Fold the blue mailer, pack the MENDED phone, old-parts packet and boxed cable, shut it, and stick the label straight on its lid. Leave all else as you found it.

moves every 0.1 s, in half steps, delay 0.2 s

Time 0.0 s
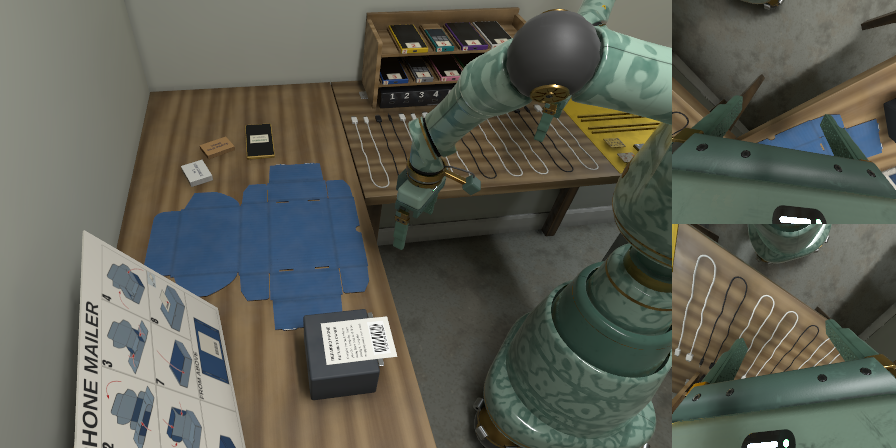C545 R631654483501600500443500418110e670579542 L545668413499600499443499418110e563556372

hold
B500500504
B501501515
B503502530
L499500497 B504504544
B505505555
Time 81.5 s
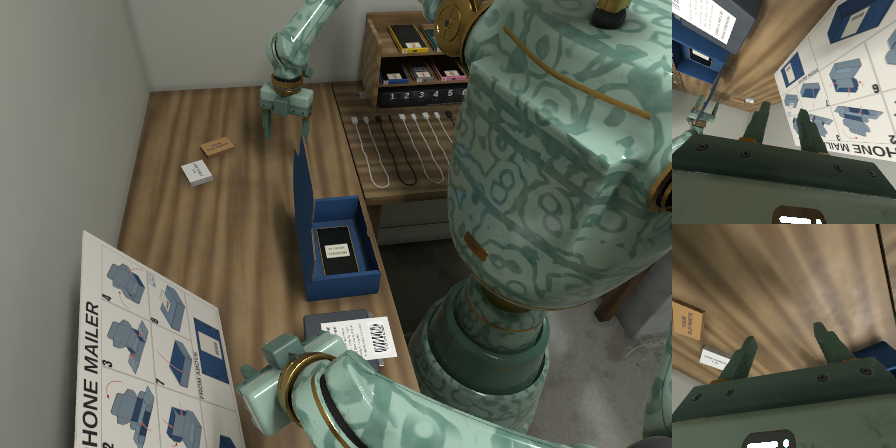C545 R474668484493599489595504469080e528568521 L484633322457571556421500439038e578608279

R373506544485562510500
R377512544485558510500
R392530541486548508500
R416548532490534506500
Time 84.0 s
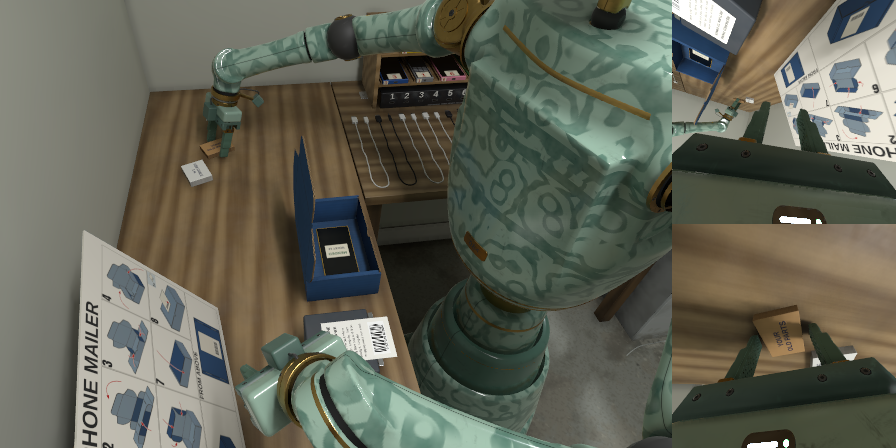C545 R430688500475595483557500418067e513612504 L484633322457571556421500439038e578608279

R500500500500500500494
hold
R500498500500500500494
R502498501
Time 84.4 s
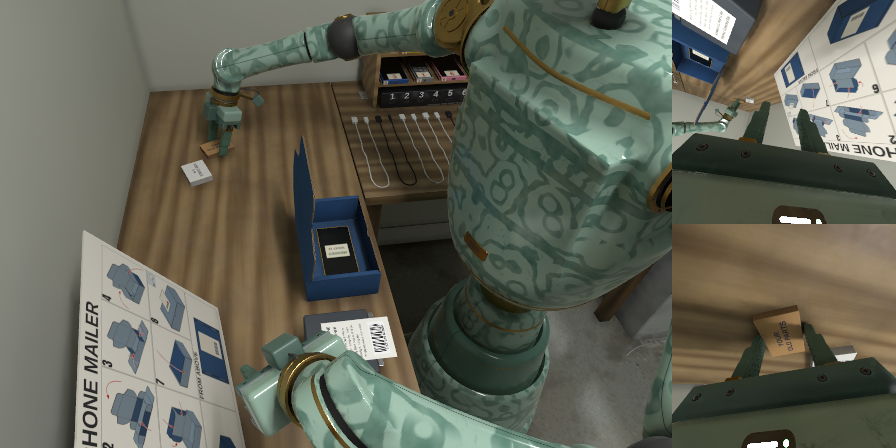C545 R430688500475595483557500418055e513612504 L484633322457571556421500439038e578608279

R502498501500500500494
hold
hold
hold
hold
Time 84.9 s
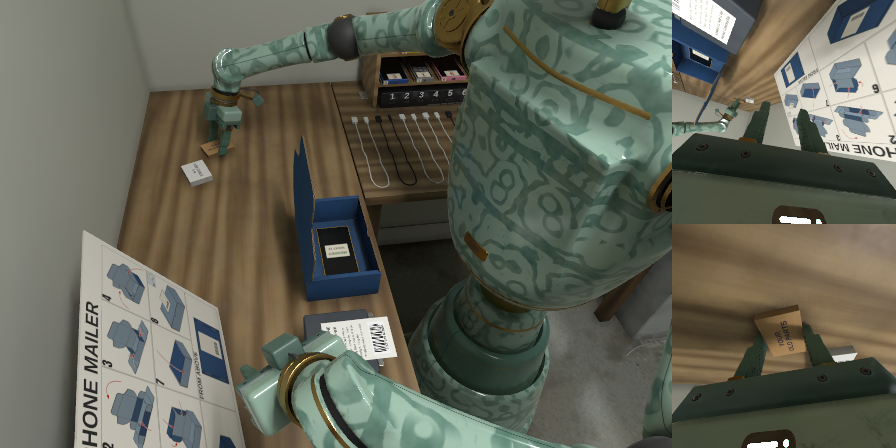C545 R430688500475595483557500418051e513612504 L484633322457571556421500439038e578608279

hold
R501482498
R504462498500498500500
R519436491499492502500
R545422475499480502500
R580438454500464500500
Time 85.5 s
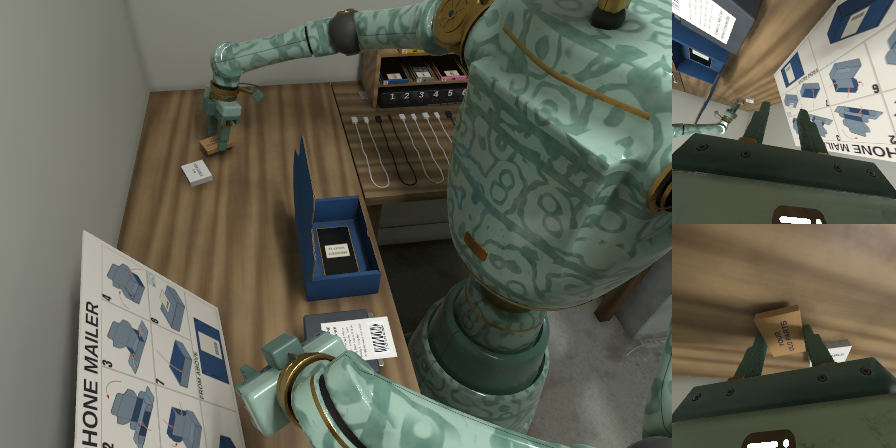C545 R431683500475595483558500418051e513610506 L484633322457571556421500439038e578608279

R611466437499450497500
R626484428498444496500
R628488427498444496500e519386516 Le500502500
R630488428498444496500
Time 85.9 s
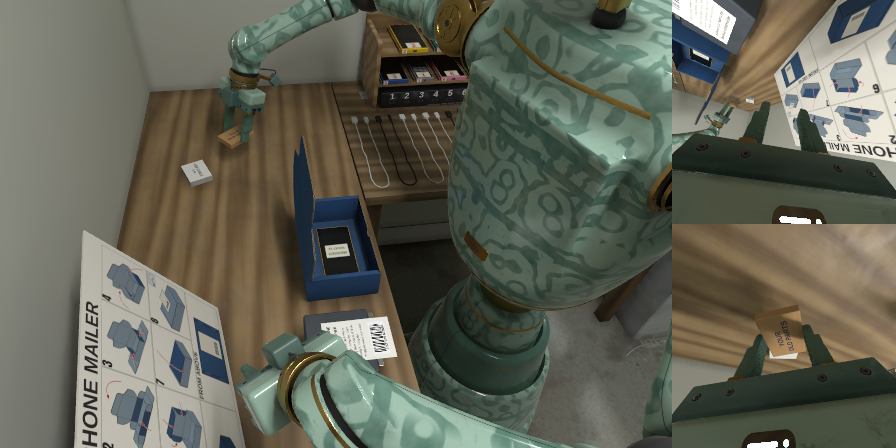C545 R449672490480595477578502437051e523592519 L485633322457571556421500439038e578608279

R631486431498444496500
R628486431499446497500
R626486430499446497500
R618488421499450497500
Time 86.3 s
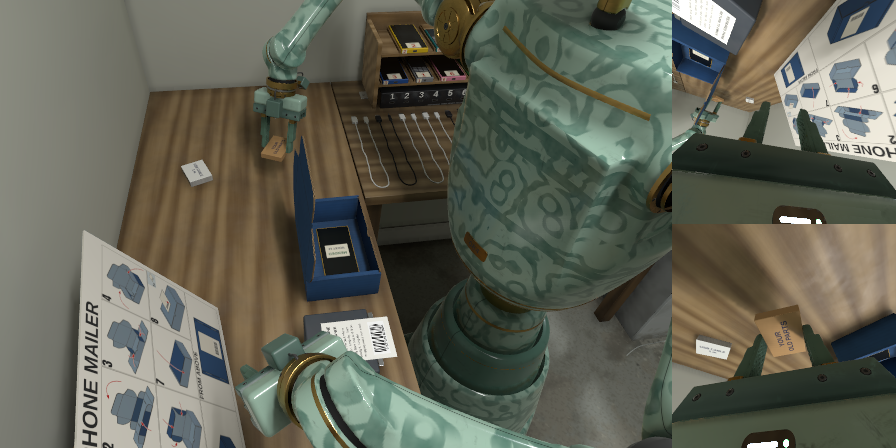C545 R476669475491595471596501473051e526570521 L484633322457571556421500439038e578609279

R607490408499454497500
R587494391498464499500
R567496377498476499500
R545498371498488499500
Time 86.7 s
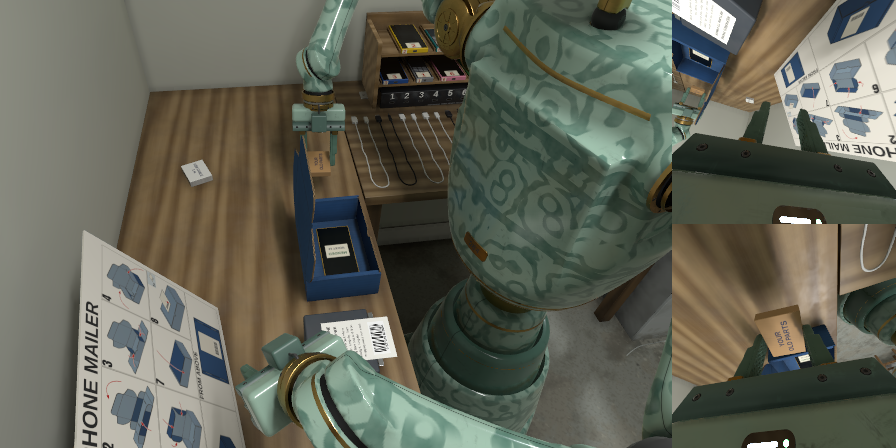C545 R500666457503595470600500508051e527564520 L485633322457571556421500439038e578609279

R528498366e485724470
R518498362499502502500e473722424
R517498357e454684385
R517504364501500503500
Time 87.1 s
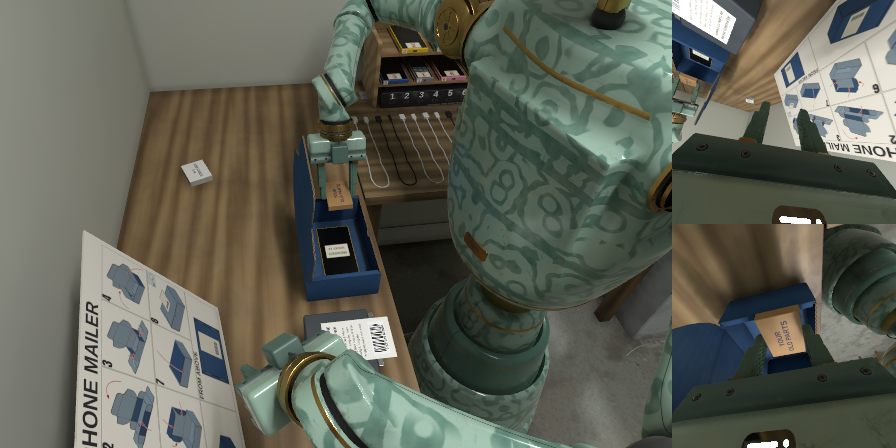C545 R510666430506595469599499516051e524597519 L484633322457571556421500439038e578609279

R516514382
R509544424
R504572470
R500574496
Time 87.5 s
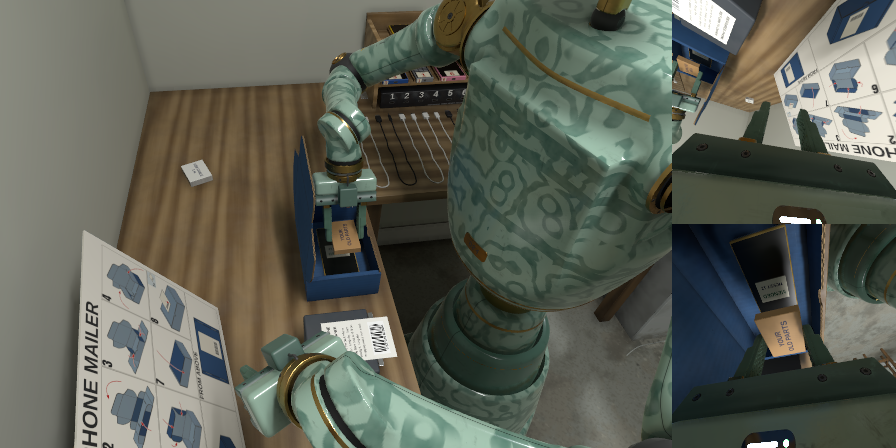C545 R513668403505595470599500516051e514628493 L484633322457571556421500439038e578609279

R501562503
R501544503e526518503
R501530503500500500510
R501516503
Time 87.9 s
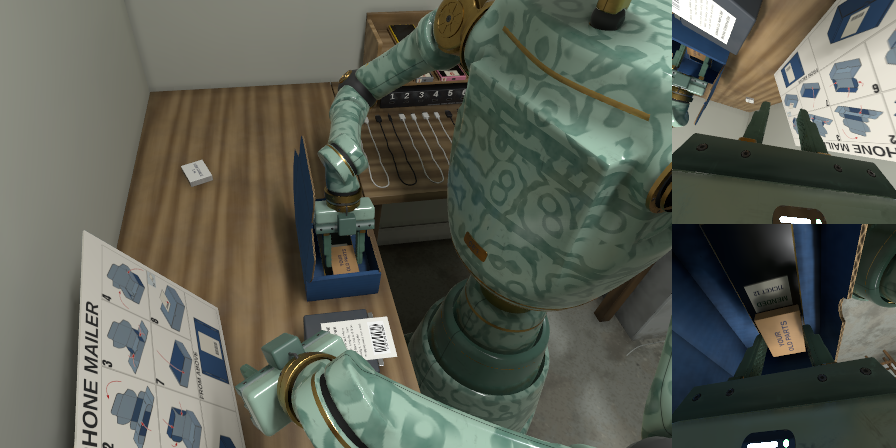C545 R513682401505595470599500516051e519636489 L484633322457571556421500439038e578609279

hold
hold
R502500501
R502486501
R502466501
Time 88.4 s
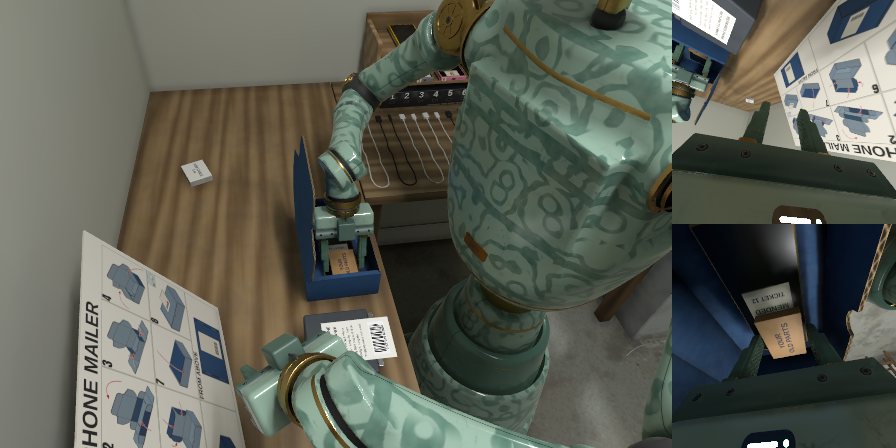C545 R513685401505595470599499516060e521637489 L484633322457571556421500439038e578609279

R502432501
R503410511
R496426554
R489458598e517422598
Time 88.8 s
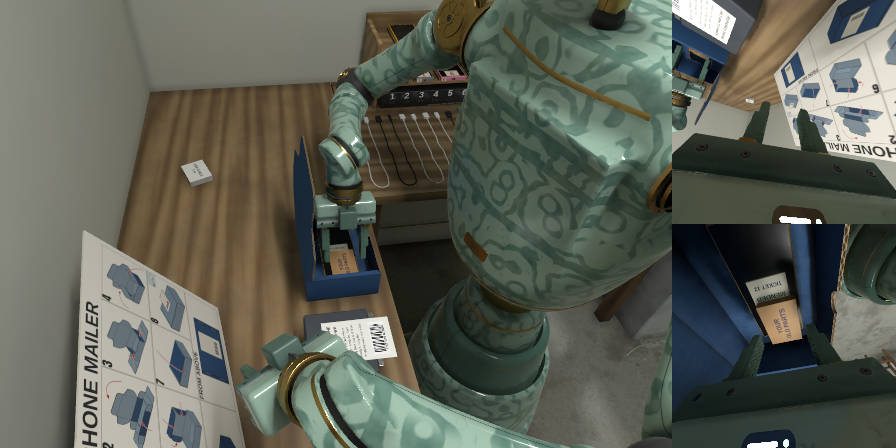C545 R513675401505595469599500516061e518635489 L484633322457571556421500439038e578609279

R486482626e541396624
R485494633e546362620
R484498630
R483496624501498498500
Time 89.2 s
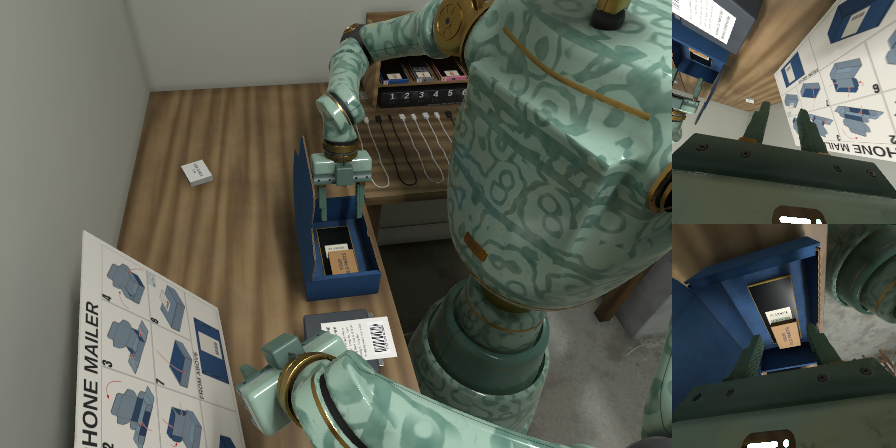C545 R511667422505595469599500515061e520618507 L484633322457571556421500439038e578609279

R476496625503496499500
R460496625506496501500
R428498606511494504500
R402502584518488508505
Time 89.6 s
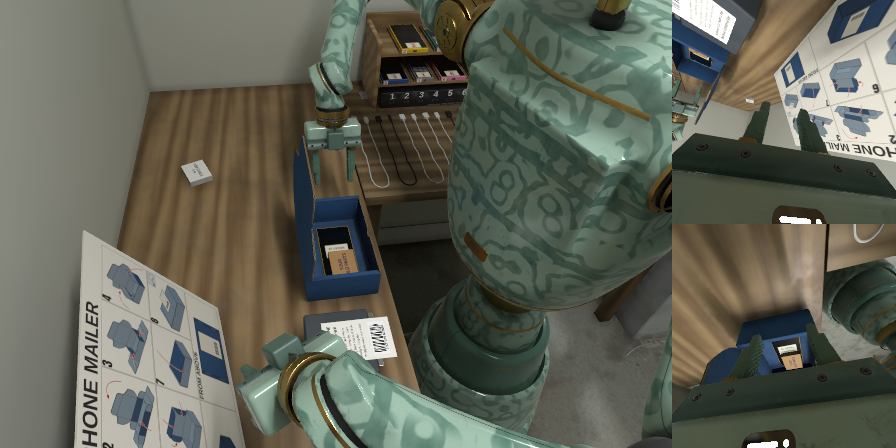C545 R506667449505596471599500517061e524576520 L485633322457571556421500439038e578609279

R390504554523484509500e496568511
R389504528525486508500
R384504520527488509503e500690500
R386506521526488511500
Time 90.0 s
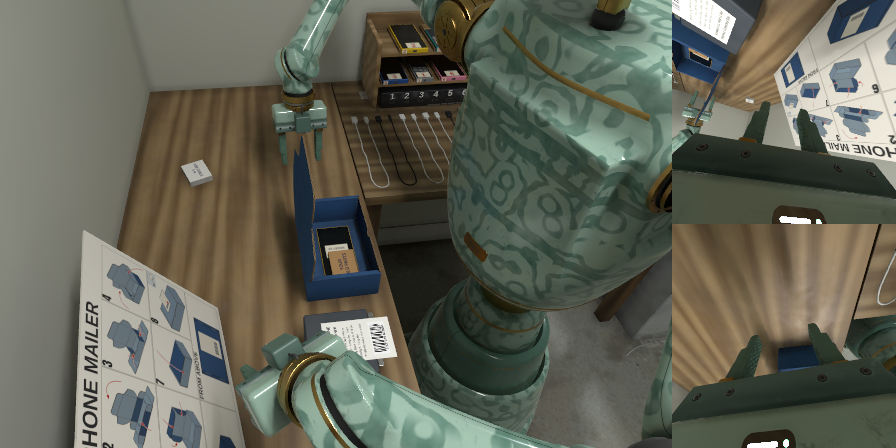C545 R485667464502599484597502526066e524570519 L484633322457571556421500439038e578609279

R378506514528484512504
R370506512531484511500
R367502510532482512503
R364502511531482514500
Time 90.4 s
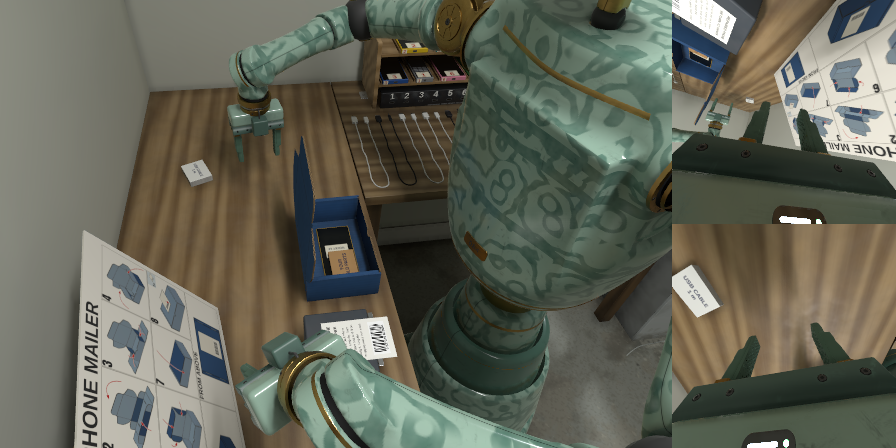C545 R460669468497600502593502536073e520605514 L484633322457571556421500439038e578609279

R370508512530484513503
R390528514524486510500
R415542515517490507500
R447542511509494508500
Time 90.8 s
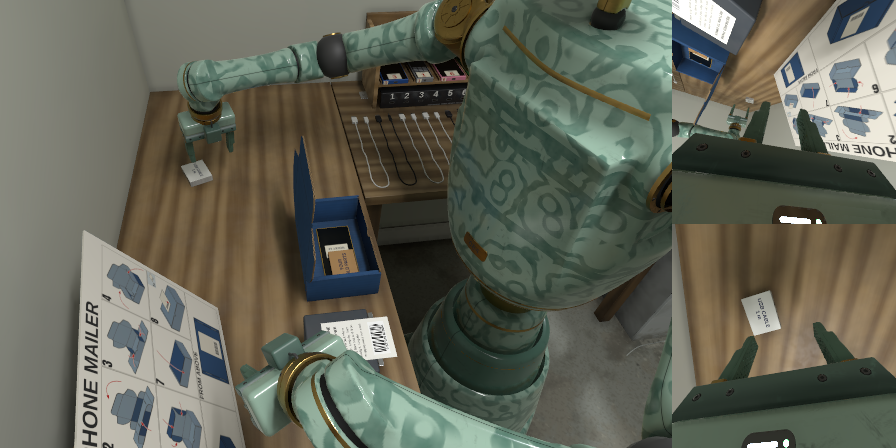C545 R432671471489597522588500548079e506617493 L484633322457571556421500439038e578608279

R475532504
R491516499
hold
hold
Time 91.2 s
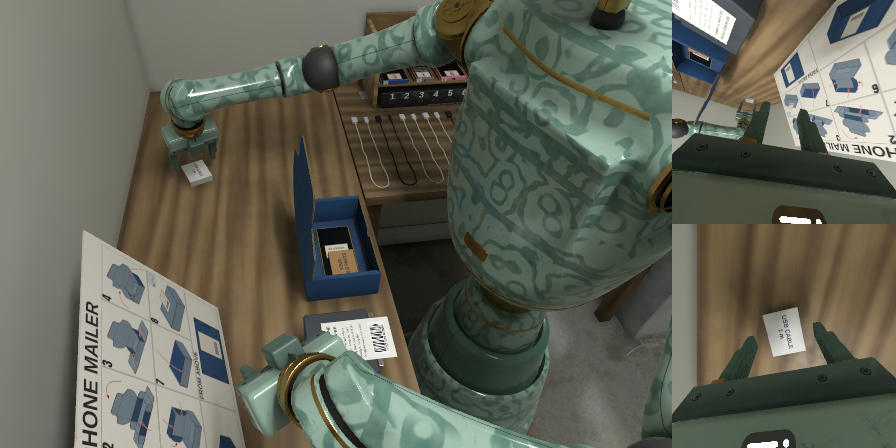C545 R423680474485595527586500551079e500619481 L484633322457571556421500439038e578608279

R499498497500500500500
hold
hold
R503514499
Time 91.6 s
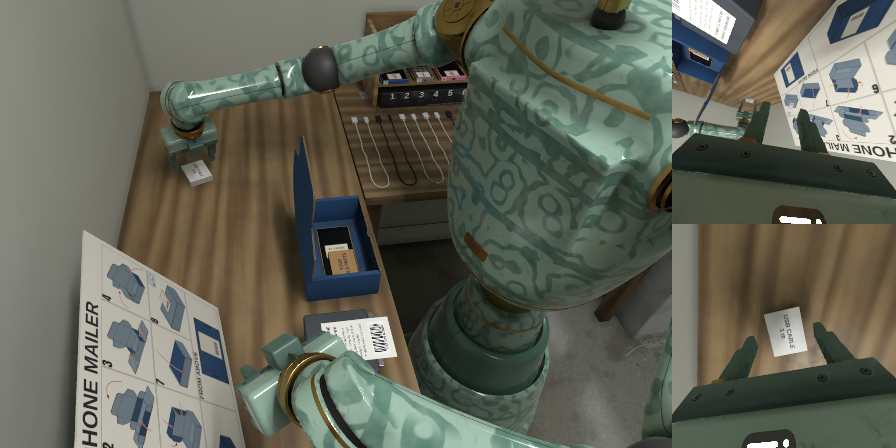C545 R422680473485595527586500551079e500619480 L484633322457571556421500439038e578609279

R505530499500498500500
R505538499
R503534499
R502520501
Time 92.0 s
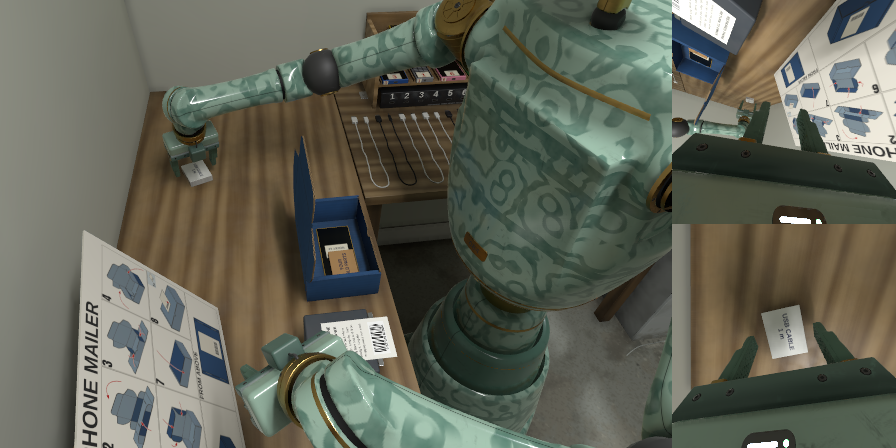C545 R423684473484595526586500551079e500620479 L484633322457571556421500439038e578609279

R502506501
R502500501
R500498500500500500494
hold
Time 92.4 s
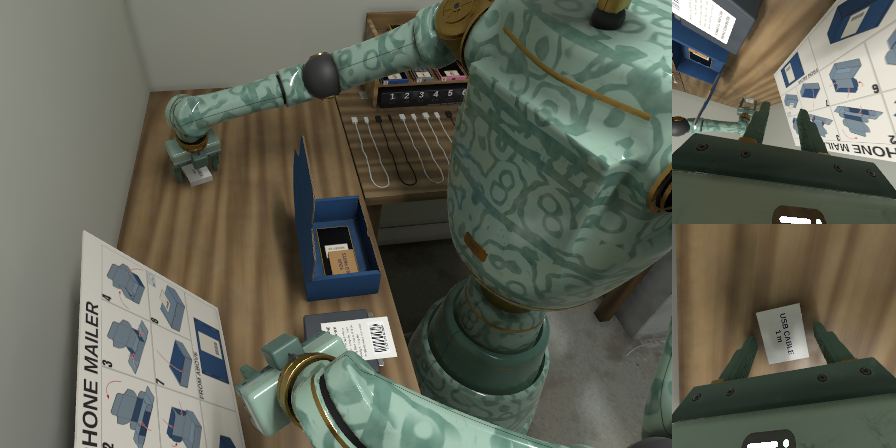C545 R423688473484595526586500551079e500621478 L484633322457571556421500439038e578609279

hold
R502500501500500500494
hold
R500498500500500500494
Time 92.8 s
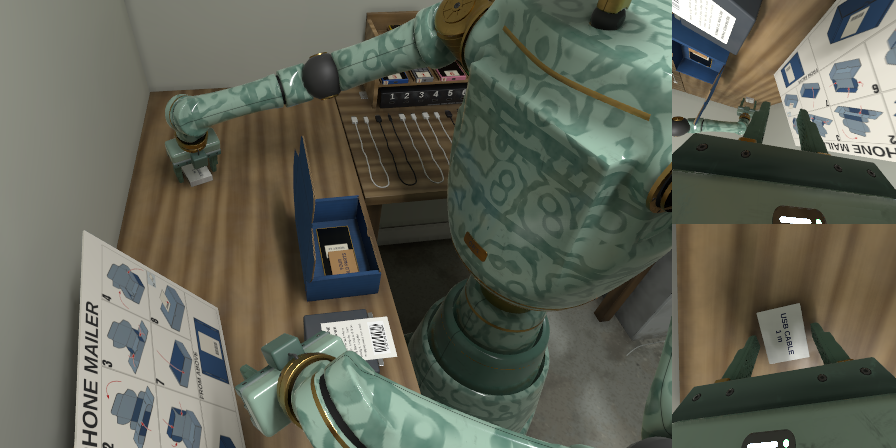C545 R423688473485595526586500551066e500621478 L484633322457571556421500439038e578609279

R500498500
R500500500500500500494
R502500501
R502498501500500500494
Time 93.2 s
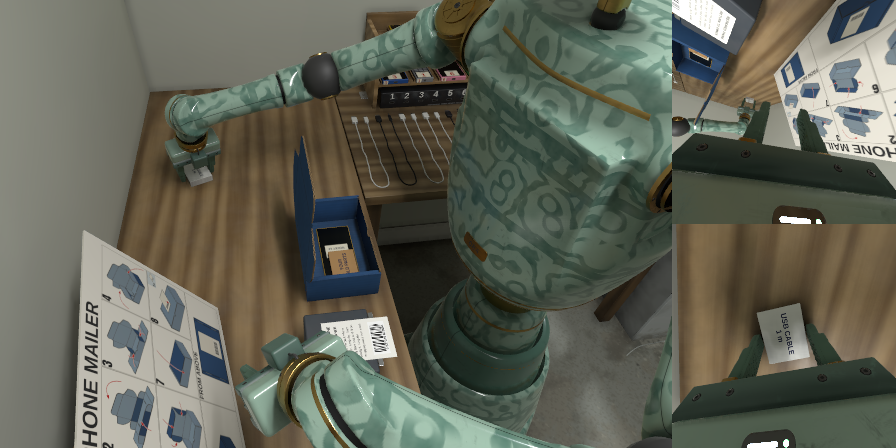C545 R423688473485595526586500551055e500621477 L484633322457571556421500439038e578609279

hold
hold
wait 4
R501484498
R503464499
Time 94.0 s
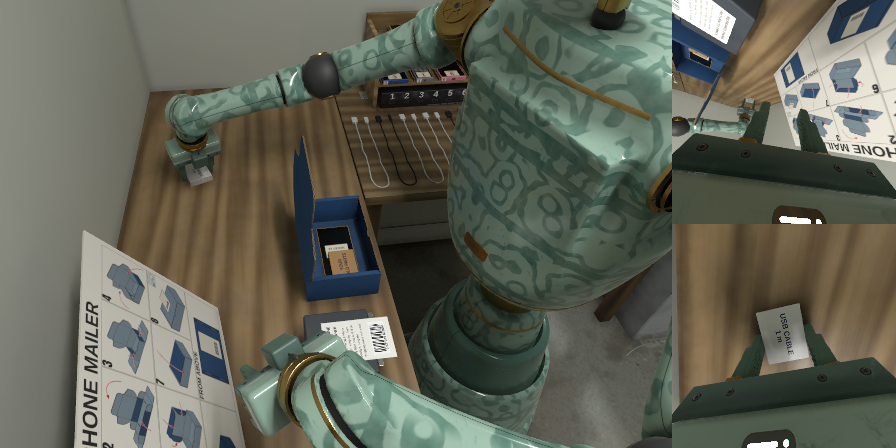C545 R423688473485595526586500551054e500621478 L484633322457571556421500439038e578609279

R520438502500502500500
R544422505500506500500
R583438509500512500500
R617466513500516500500
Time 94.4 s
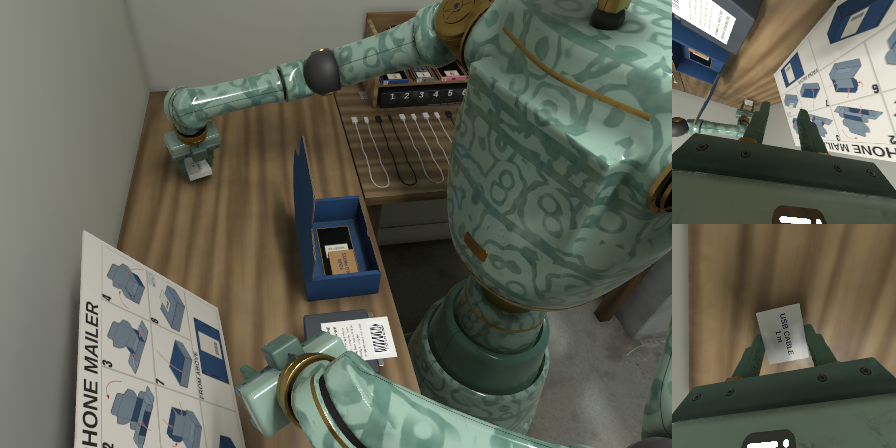C545 R424681473484595527586500551054e501620482 L484633322457571556421500439038e578609279

R633482515500518500500
R637484515499520497500
R638486514499520497500
R636486513499520497500
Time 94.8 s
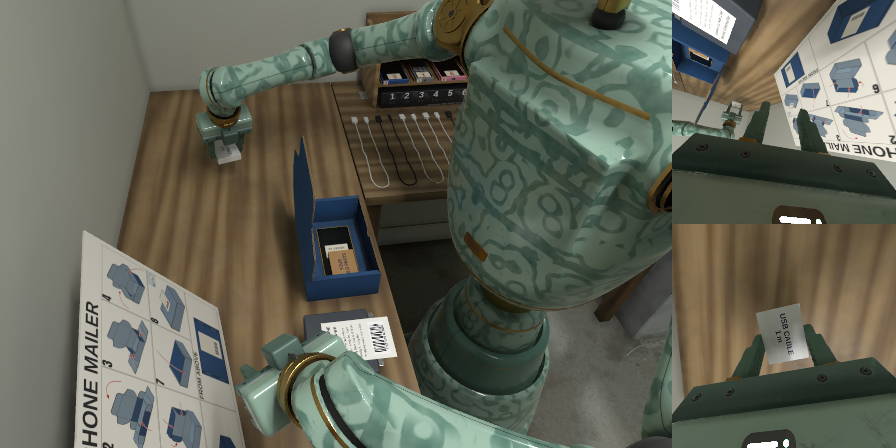C545 R446672476485595528591501542054e513617502 L484633322457571556421500439038e578609279

R636486513499520497500
R637486508499520497500
R633488487499518497500
R624490459499516497500
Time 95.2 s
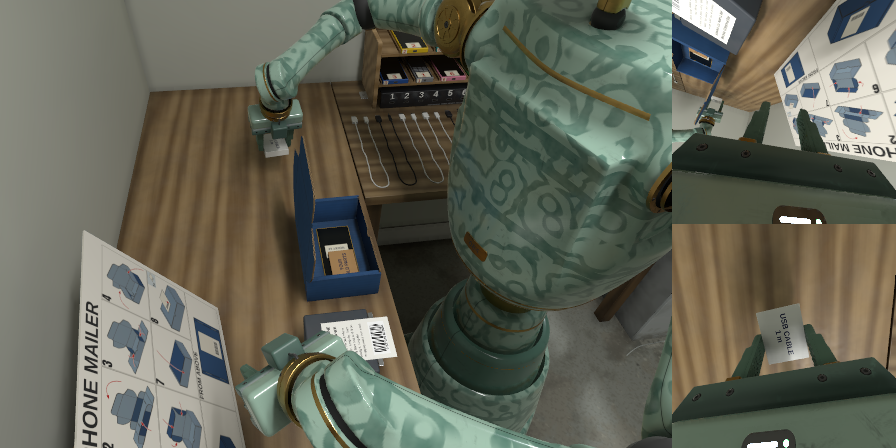C545 R475669479490595530596501529054e523597518 L484633322457571556421500439038e578609279

R600494424499514497500
R569496394499510497500e488652465
R540498375e460660426
R522500363499500502500
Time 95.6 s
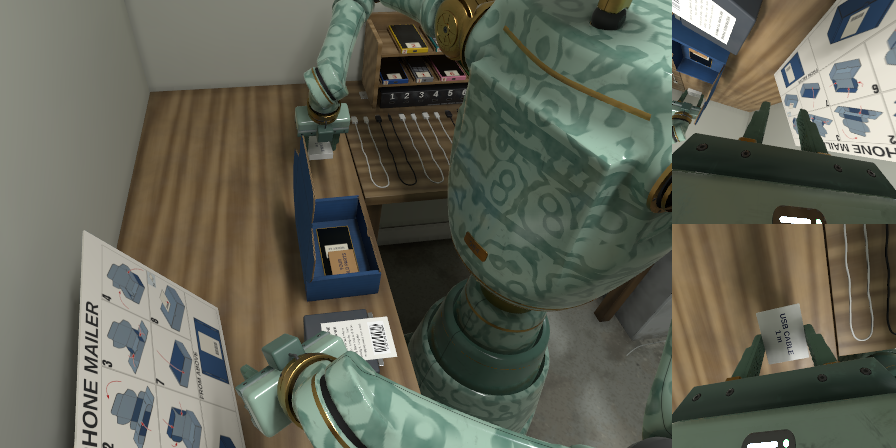C545 R500666471495595531599500517054e524592520 L485633322457571556421500439038e578609279

R516500359
R515500363497500501500e400522370
R514506376e413496375
R514518392e437494386
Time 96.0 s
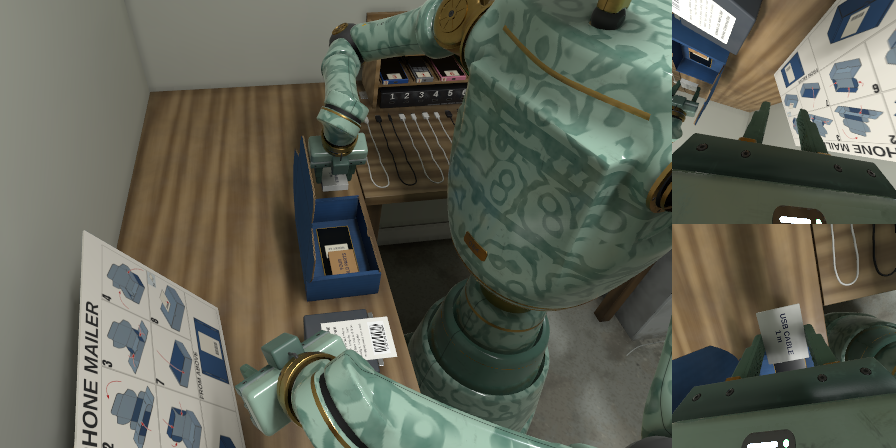C545 R507666444495595531599499516054e511617499 L484633322457571556421500439038e578608279

R509546433e475510432
R502572473e509532477
R498572496
R498558503
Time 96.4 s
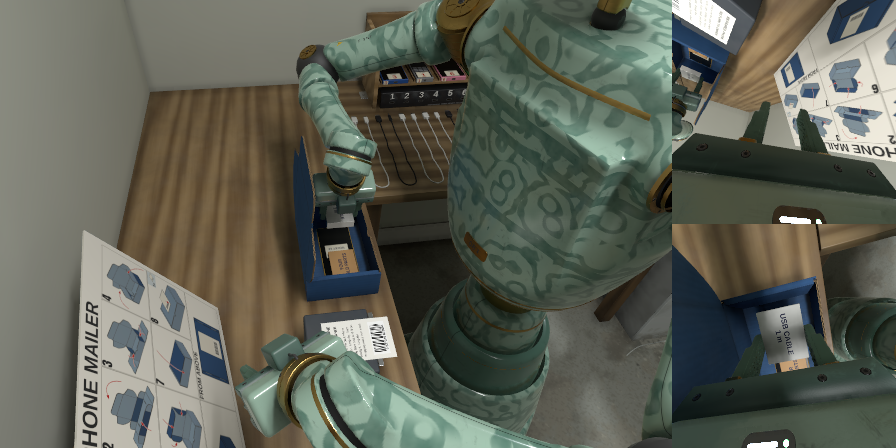C545 R510671422495595532599500516054e497617476 L484633321457571556421500439038e578608279

R501540503499500502500
R502528501499500502510
R500516500500500500509
R500502500
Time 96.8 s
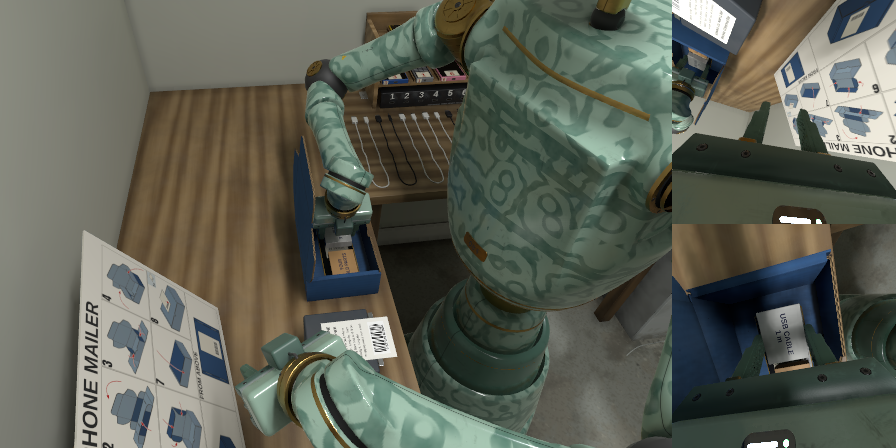C545 R509683422495595531599500516054e502625477 L484633322457571556421500439038e578609279

R502484501
R503466499
R503438499
R504420500
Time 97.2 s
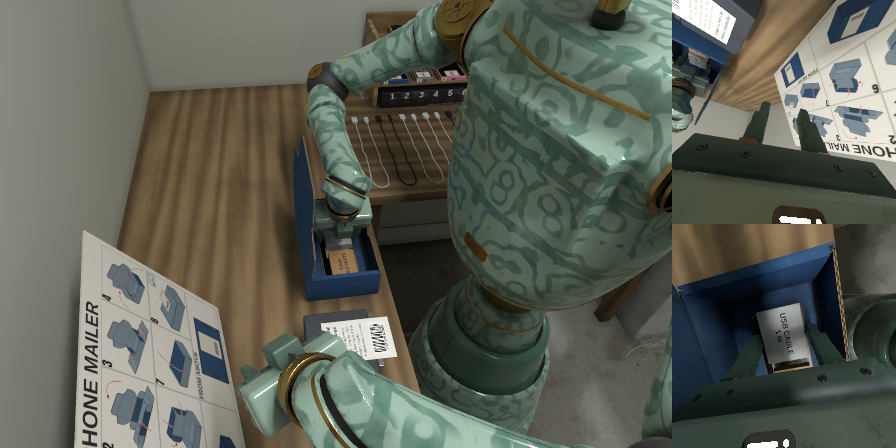C545 R509684422495595531599500516063e502625477 L484633322457571556421500439038e578609279

R504430500
R504452500e483470497
R502476501e494488499
Re497494501
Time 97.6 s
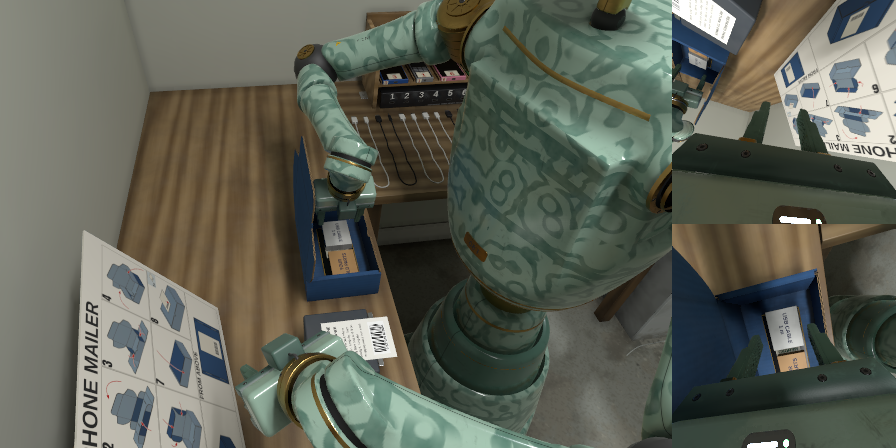C545 R510670422495595531599500516063e496615476 L484633322457571556421500439038e578609279

R502498501
hold
B499500499
B491501492
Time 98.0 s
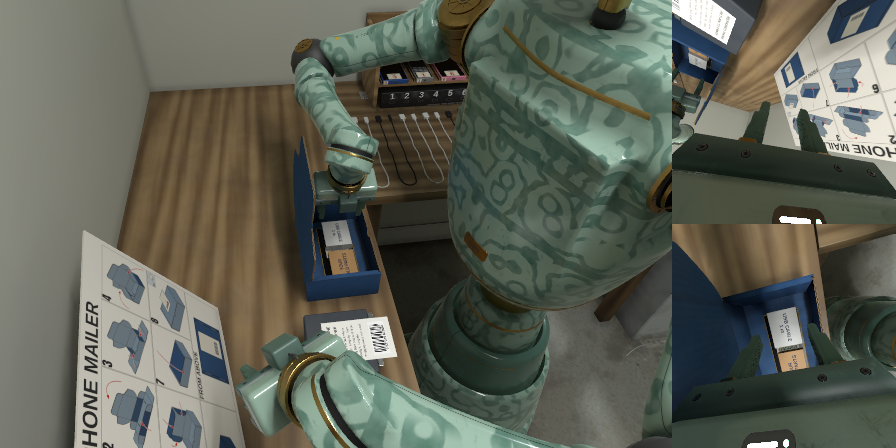C545 R510667422495595531599500516063e495613475 L484633322457571556421500439038e578608279

B477503479
R505498503497500501500 B463505464
B452507453
B445508448
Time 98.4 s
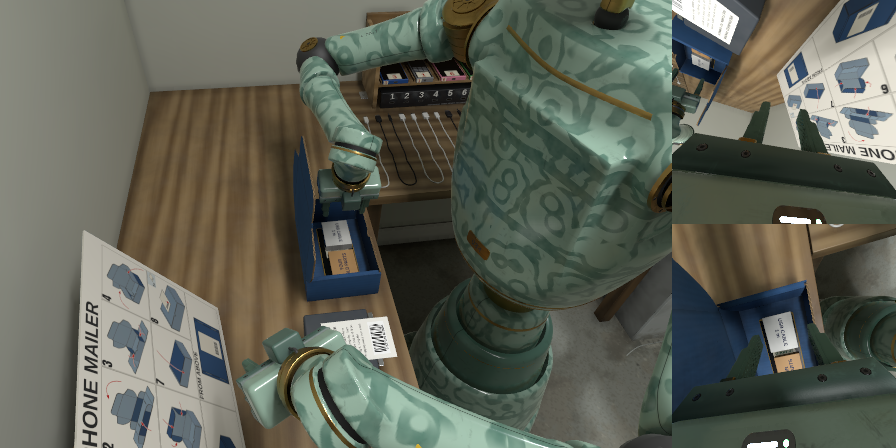C545 R514667425497595532599499513063e501613479 L485634326459571557419501441038e579609281

B446507449
B452507454
B462505464
B477503478
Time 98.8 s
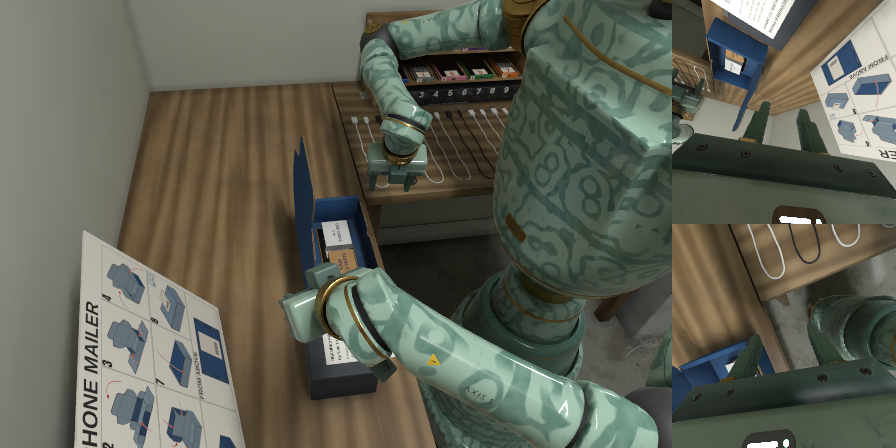C545 R540667444500595531600500499063e534613500 L498633350467571563411500454038e583608292

hold
hold
hold
hold
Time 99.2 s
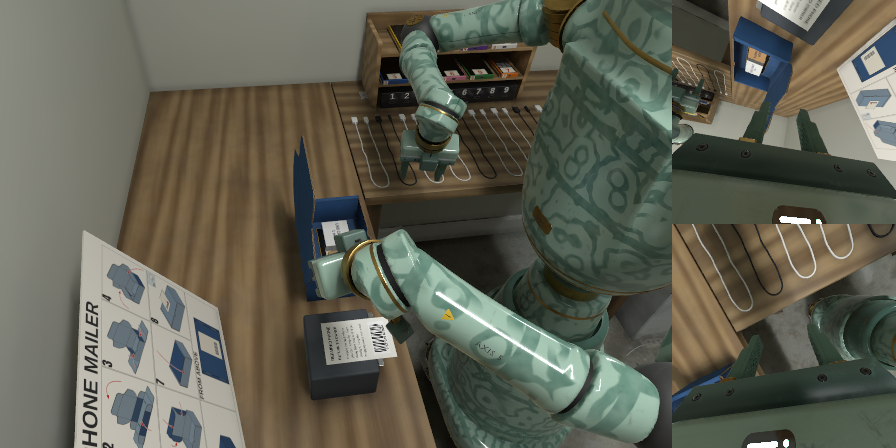C545 R555667452502595530600500491063e553613508 L505632361472571565408500460038e585608297

hold
hold
hold
hold
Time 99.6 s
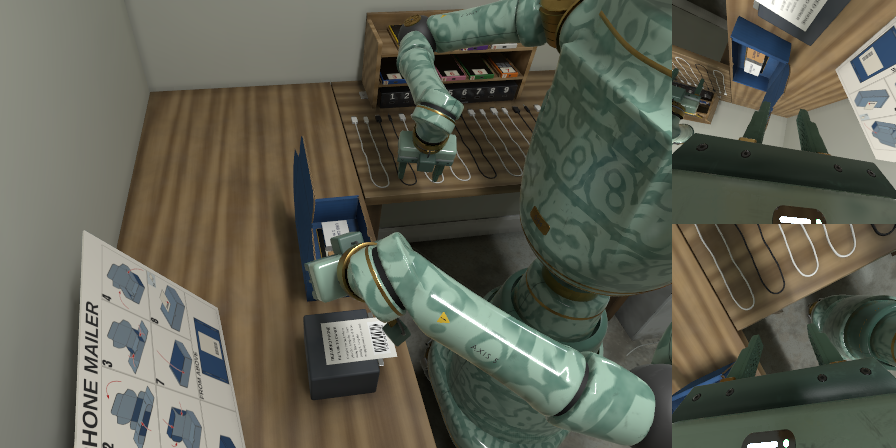C545 R554667452503595531600500492063e552613508 L504633361472571565408500460038e585608297

hold
R485496503489498510500 L501502503
R462492506478498522496 L497510505
R436486514462496538500 L496518511500502500500
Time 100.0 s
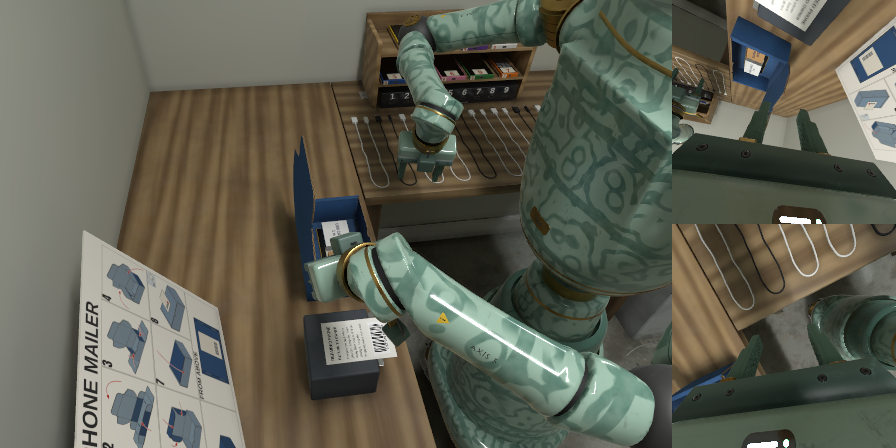C545 R554667452503595531600500492063e552613508 L504633361472571565408500460038e585608297

R413478518449494551496 L493524517
R398470519444494556500e616494598 L491530520500504500500
R391464515444492553495e609480582 L490534522
R384462509443488538500e579466563 L489536519500502500500
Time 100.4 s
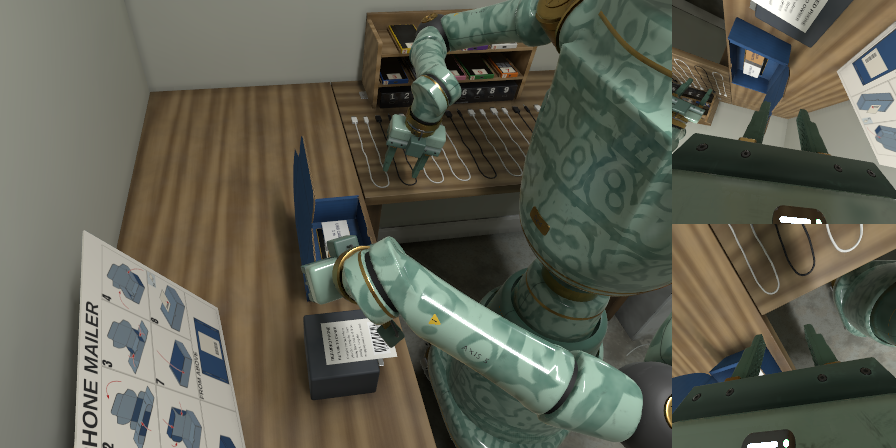C545 R541664453478598504597522490055e567617522 L503637363473571565408500461038e584610299

R382460503444484521496e534462534 L490530517500502500500
R381458498447484495500e487482502 L492520514
R385458491453482473496e445508468 L494512506
R393458484459478460500e413526435 L498506503
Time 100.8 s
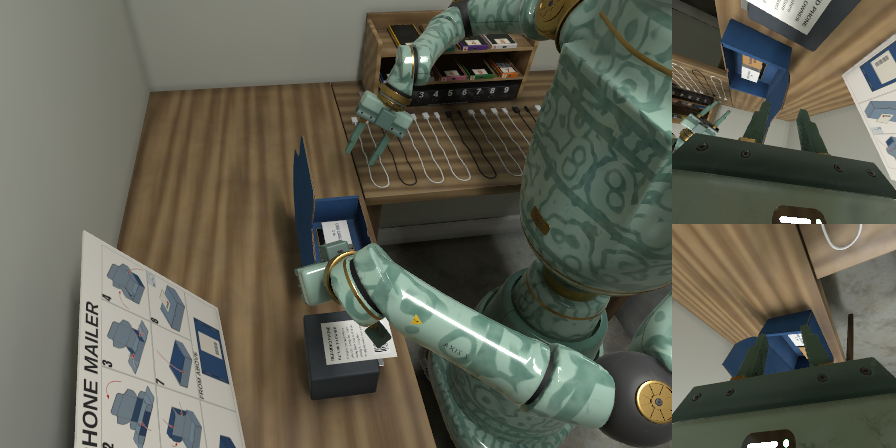C545 R517657455456582464590541483046e582611535 L501644367474571566407500463038e581614303

R405460479463476455500
R432468481473480463500 L500500500500502500500
R458478489484488477500
R481490496493496489500
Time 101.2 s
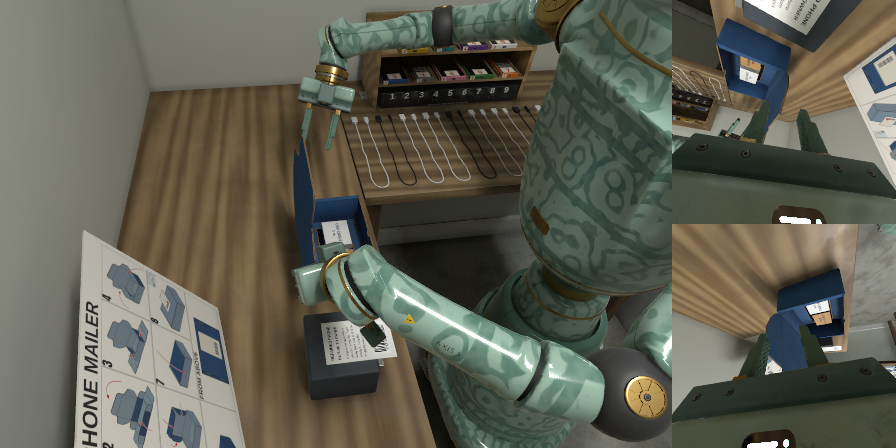C545 R494649453484575436599512489042e566614523 L500646368474571566407500464038e581614305

R494496499498500496497
hold
hold
hold
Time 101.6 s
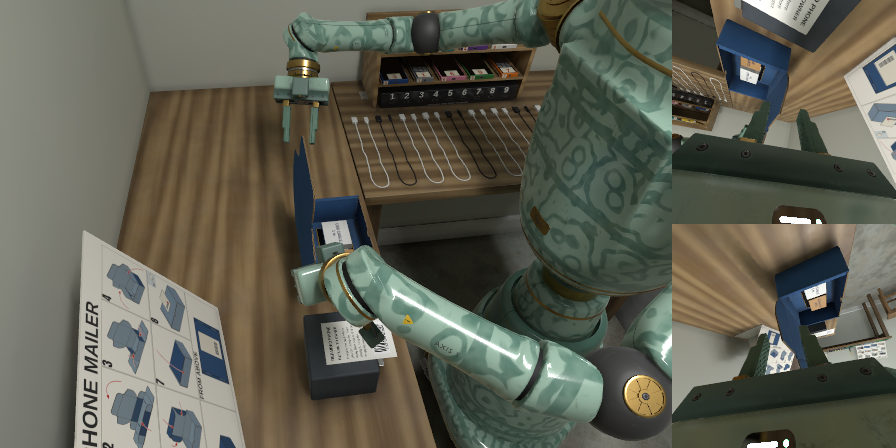C545 R488646451497571429600500495040e558614515 L500646368475571566407500464038e581614305

hold
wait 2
L503500499
hold
hold
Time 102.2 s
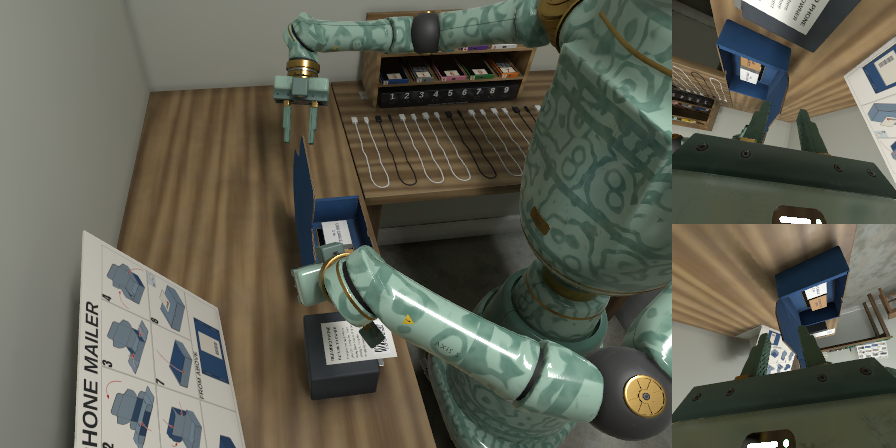C545 R488646451496571429600500495039e558614515 L500646368475571566407500464038e581614305

hold
R500510488 L497510512
R498522476 L494524526
R495536460 L489540542
R496542451 L487548550
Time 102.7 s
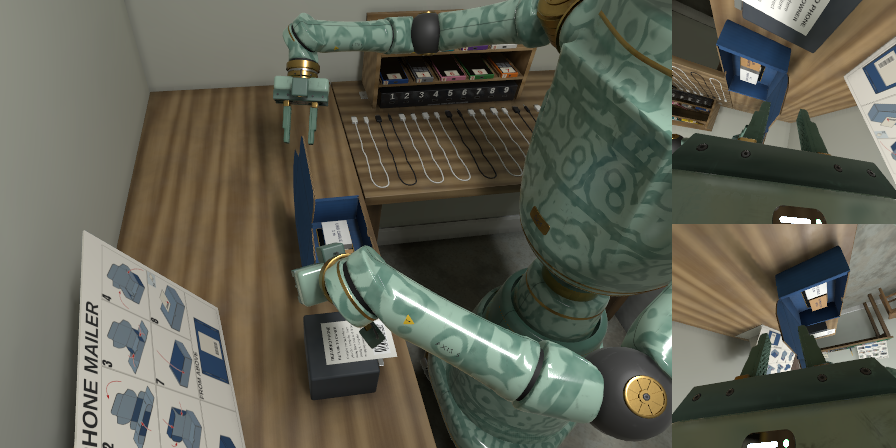C545 R488646450496571429600500495039e557614514 L500647369475571566407500464038e580615305

R497540457 L489542547
R497528470499500502461 L494532534500498500462
R498512483 L497516517
L500504504
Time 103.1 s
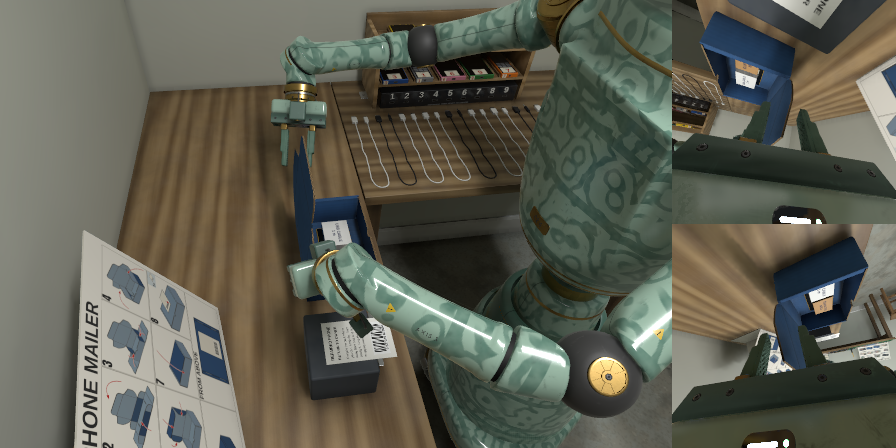C545 R487655441497571429600499495039e556619508 L497656379475571566406500465038e577619313

hold
hold
L502498501500500500500
R502500501502502501500 L502498501500498500500
R505500499502516501500 L503498502500484500500
